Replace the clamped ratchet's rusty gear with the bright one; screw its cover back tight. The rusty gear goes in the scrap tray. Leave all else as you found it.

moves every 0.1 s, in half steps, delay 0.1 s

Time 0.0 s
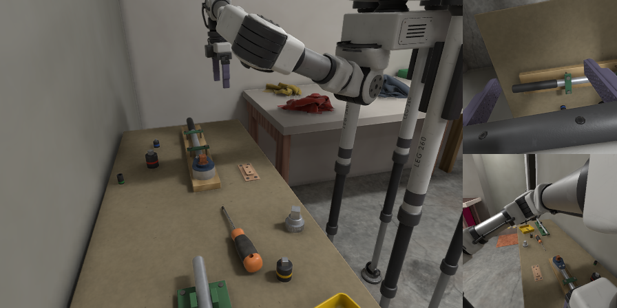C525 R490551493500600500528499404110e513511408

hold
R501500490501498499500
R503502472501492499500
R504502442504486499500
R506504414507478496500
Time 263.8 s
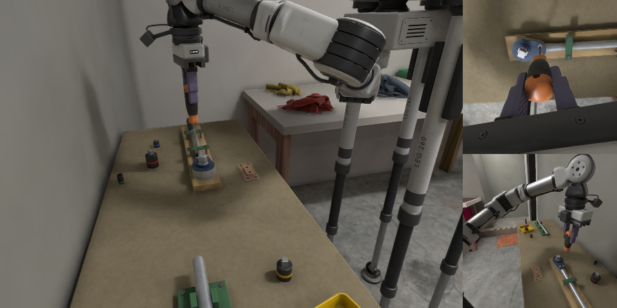C525 R474545422499600499472500596029e547514376

R500504500500606503500e503504497
R499504501499602501500
R499504501500568500500
hold
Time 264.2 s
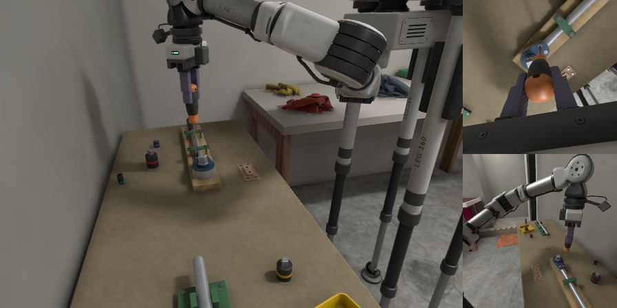C525 R474545422499600501541500591029e547514375

hold
hold
R500504500500544503500e510486501
R500504500500586503500
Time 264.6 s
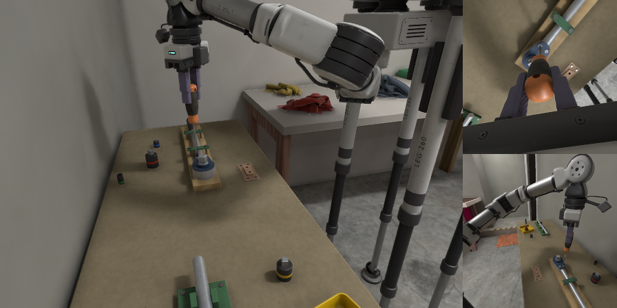C525 R474545422499600501547500588029e546515375

R499506501499606501500e503496500
R499506501500608500500e499498501
R499506501500608500500e497502500
R499506501500604500500e500500500
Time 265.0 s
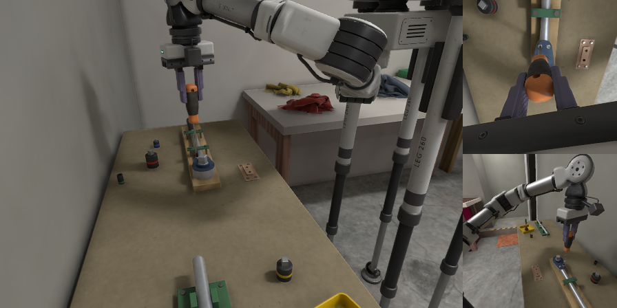C525 R474545422500600502593500538029e547514375

R499506501500570500500
R499506501501534501500
hold
hold
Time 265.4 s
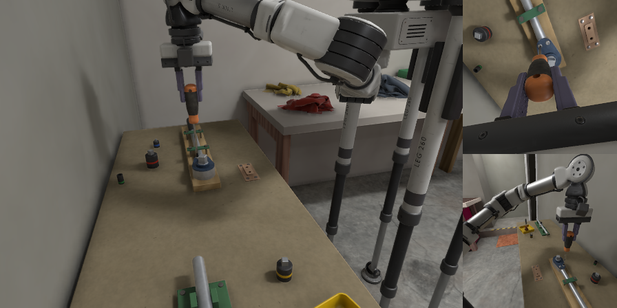C525 R474545422500600502600499502029e547513376

R499496501499508501508
R500480500
R501442493504506501500
R507404482506502503500
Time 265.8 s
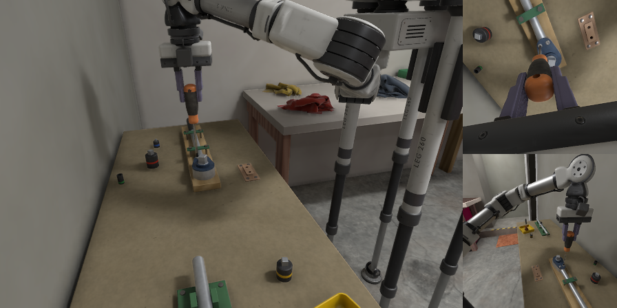C525 R474545422501600502600499500030e547513376

R522408452510494501500
R530452421513488501500
R536482398516486501500e569512467
R542494395514488500500e580500472
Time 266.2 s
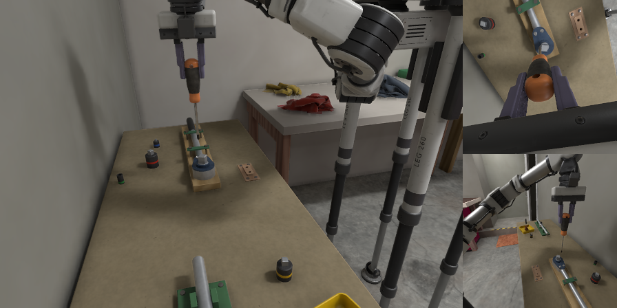C525 R478529410499599510600501504030e553510375

R543502396514488500500e576502477
R543506396514488500500e569512478
R542510395516488501500e568506485
R542518401516488501500e564510487
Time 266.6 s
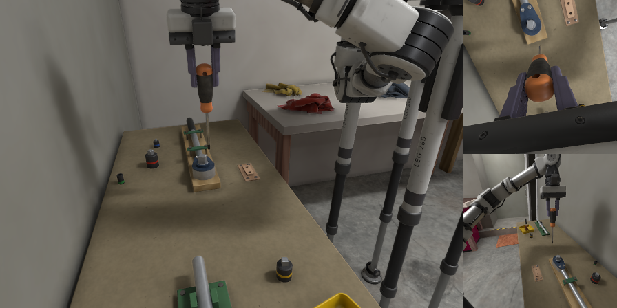C525 R487529389497598521599500513030e568511369

R537540413516486504500e556528483
R531568429517486503500e556536483
R522592449517486503500e555544484
R514602469516486504500e545558483
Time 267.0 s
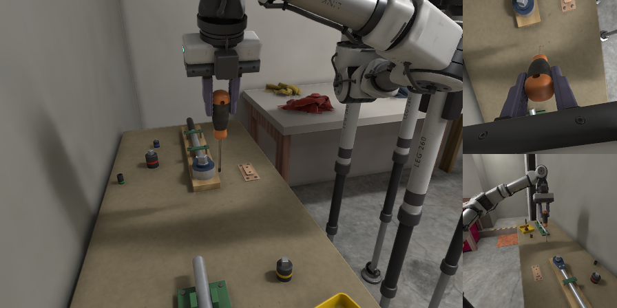C525 R494539372493594532597500522030e580516366

R510600482513488504500e538566484
R507588487511490503500e531558488
R504556493
R504528496
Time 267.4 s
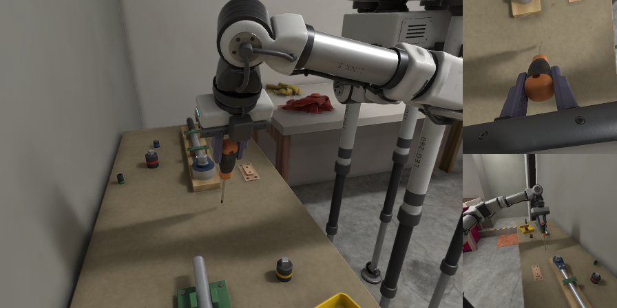C525 R496559368487591540595500530030e589528363

R504514487496500499500
R508516474491500497500
R511522466489500494500
R512526462486500494508
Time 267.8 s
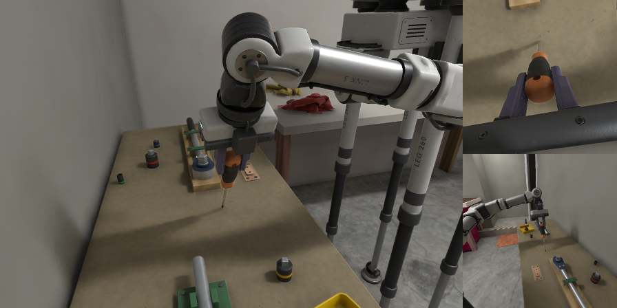C525 R497562365488592538595500530030e590530363

R512532459483500494500
R512536459482500493500
R514542457480500492500
R514546457480500495500
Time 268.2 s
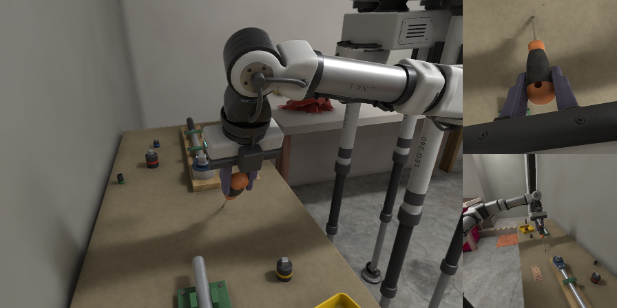C525 R500568357491595529595500530030e591530363

R514550460480500495500
R512552465482500493500
R508554469483500494500
R507554473483500494500
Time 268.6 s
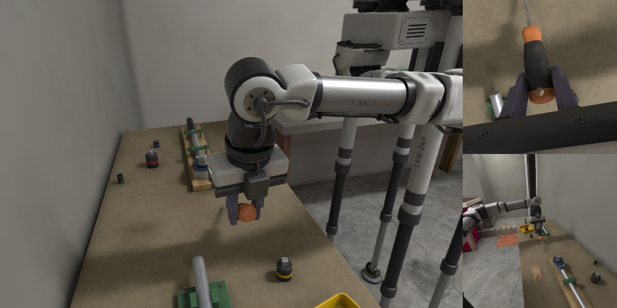C525 R502578349495598517595500530030e592531363

R507552479483500494500
R506548483484500496500
R504544487487500496500
R503540491487500496500
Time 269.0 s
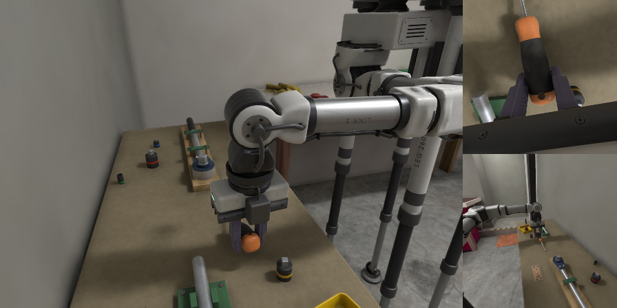C525 R503589345498600506595500530030e593533362

R501532496490500496500
R501524496491500497500
hold
hold
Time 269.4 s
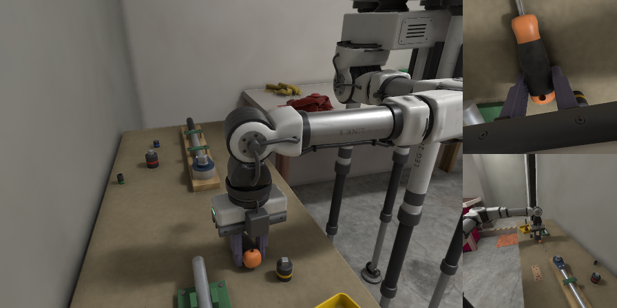C525 R504595344500600500595500530030e592535362

hold
R500502500500500500530
hold
hold
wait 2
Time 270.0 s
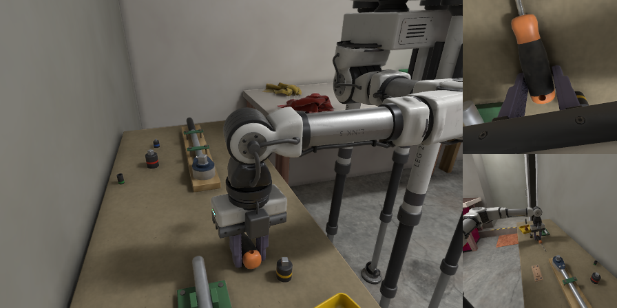C525 R504595344500600500595500530040e593535362

hold
hold
hold
R500492500
R500478500
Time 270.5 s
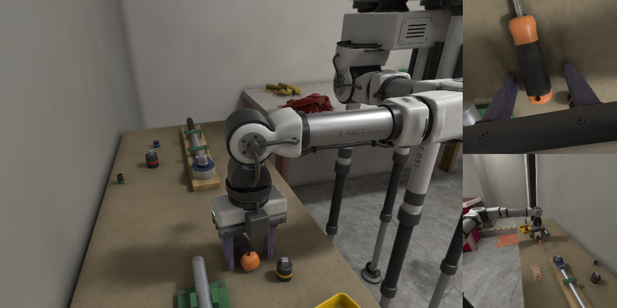C525 R504595344500600500595500530060e593535362

R500454500
R500428500
R500408500
R500400500
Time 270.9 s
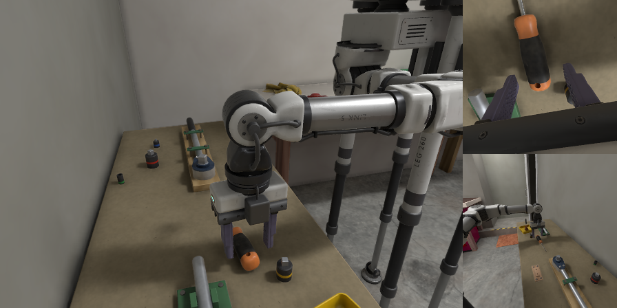C525 R504587344500600500595500530060e592531363

R500400500
R500404500
R500418500
R501442501
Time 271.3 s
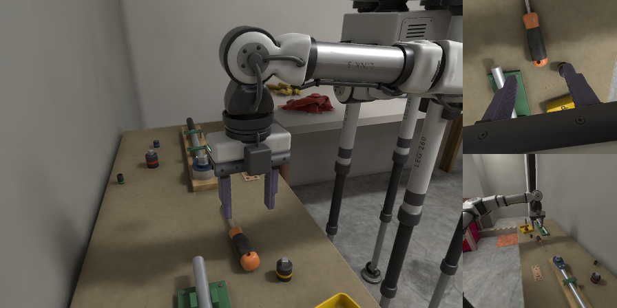C525 R504566344500600500595500530060e591521365

R500468500
R500486500
hold
hold
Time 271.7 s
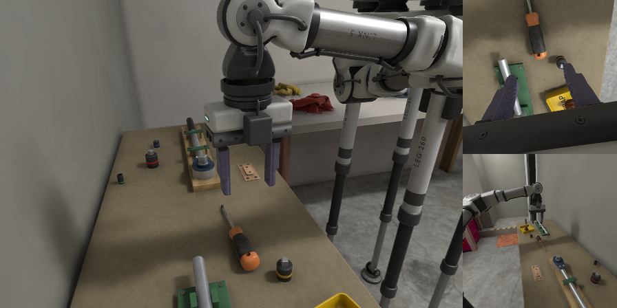C525 R504558344500600500595500530060e590517366

hold
hold
hold
hold
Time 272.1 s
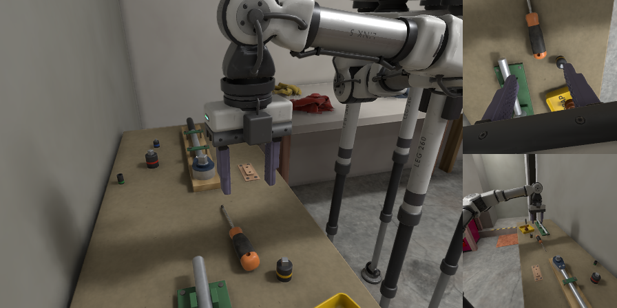C525 R504558344500600500595500530060e590517366

hold
hold
hold
hold
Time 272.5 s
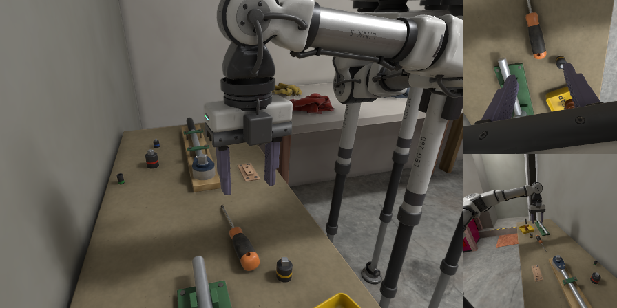C525 R504558344500600500595500530060e590517366

done
